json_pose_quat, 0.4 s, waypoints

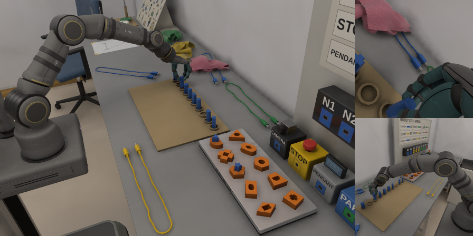R 618 185 66, 0 0 -100, 100 0 0, 11, tips 13 27 104, 21 50 106, 5 50 106. Base. Camera 247 -883 635, 25 79 -56, 93 -35 -7
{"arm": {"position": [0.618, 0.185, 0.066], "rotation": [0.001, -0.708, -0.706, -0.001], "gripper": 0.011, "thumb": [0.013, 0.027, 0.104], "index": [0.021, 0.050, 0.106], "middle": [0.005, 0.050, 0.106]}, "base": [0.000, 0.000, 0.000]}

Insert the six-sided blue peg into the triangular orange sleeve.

{"arm": {"position": [0.622, 0.115, 0.121], "rotation": [0.003, -0.738, -0.675, 0.002], "gripper": 0.000, "thumb": [0.014, 0.037, 0.101], "index": [0.019, 0.044, 0.104], "middle": [0.005, 0.045, 0.103]}}
